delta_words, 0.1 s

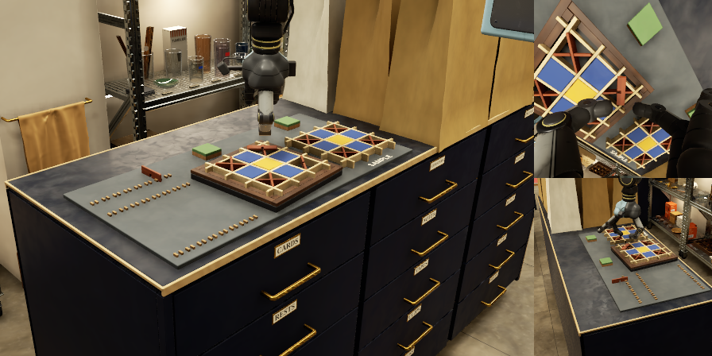R 3 475 1289, -1 100 9, -6 -9 99, 30, tips 0 -28 158, 30 124 158, 0 25 160, -30 124 157. Base. Camera 574, 1 42 91, 100 -2 0

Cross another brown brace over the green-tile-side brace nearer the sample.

R down 9t500500500i500501499m500500499r500501500 B500500500
